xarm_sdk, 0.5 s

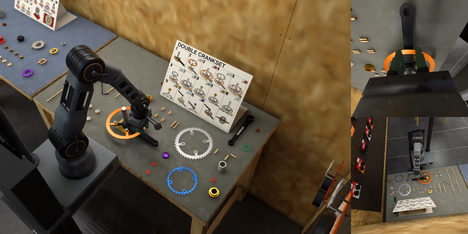R 363 -83 91, 1 0 -100, -99 -12 -1, 28. Base. Camera -281 -723 1273, 51 36 -78, 58 -82 0
arm.set_servo_cartesian([363.4, -82.8, 91.2, -179.7, 0.1, -83.4])
arm.set_gripper_position(250)
base.move(0.0, 0.0, 0.0)

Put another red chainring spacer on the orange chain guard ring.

arm.set_servo_cartesian([297.6, -188.6, 68.3, -179.9, 0.4, -108.0])
base.move(0.1, 0.0, 0.0)
